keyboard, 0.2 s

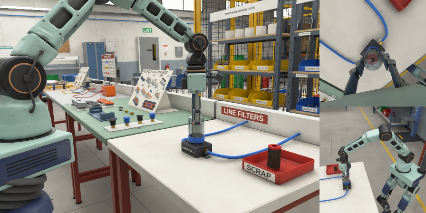R 122 232 888, 0 100 0, -6 0 -100, 55. Base. Camera 339, -1 18 98, 100 3 0

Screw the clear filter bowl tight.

> w1 e23 x14
